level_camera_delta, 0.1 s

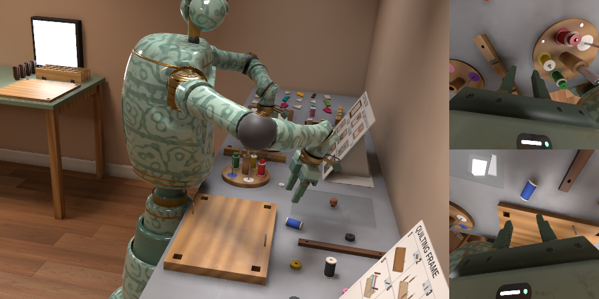R 247 655 1287, -27 95 14, 20 20 -96, 50. L 188 668 1738, -1 100 1, -72 0 -69, 33. Base. Camera 778, 2 38 93, 100 -6 0

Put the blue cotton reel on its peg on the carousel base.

R506506499501513511500 L500500500 B500500500
